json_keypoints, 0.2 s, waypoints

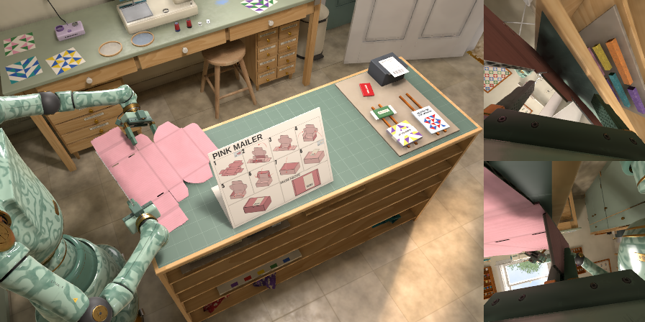R 378 -62 62, -17 93 -32, -98 -19 -3, 3. L 517 192 60, 3 -92 -39, 78 27 -57, 110. Base. Camera 466 -852 1220, 24 54 -81, 89 -45 -4
{"right": {"points": [398.6, -173.5, 100.2, 389.4, -59.4, 62.4, 367.0, -63.6, 61.8]}, "left": {"points": [512.8, 302.4, 106.4, 567.2, 209.4, 22.8, 466.6, 174.5, 96.7]}, "base": [0.0, 0.0, 0.000]}

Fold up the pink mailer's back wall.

{"right": {"points": [398.7, -173.9, 98.3, 388.3, -59.7, 61.5, 368.2, -63.5, 61.1]}, "left": {"points": [509.8, 275.9, 112.0, 564.6, 183.1, 28.4, 464.0, 147.9, 102.2]}, "base": [0.0, -0.1, 0.000]}
